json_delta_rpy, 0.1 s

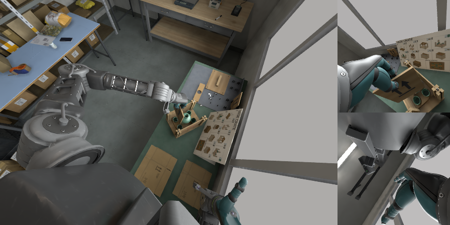R 254 -161 706, 67 20 72, -68 -23 70, 96, tips 15 -12 123, 21 106 124, 4 106 125, -13 107 122. L 444 190 385, 0 -1 -100, -89 46 0, 1, tips 15 -38 124, 24 -54 125, 6 -54 125, -10 -43 56. Base. Head 45 69. Camera 199 39 1013, 26 26 -93, 71 -71 0

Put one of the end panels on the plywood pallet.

{"left": {"grip": 0.00}, "base": {"forward": -8.8, "left": -1.5, "turn_left": 0.8}}
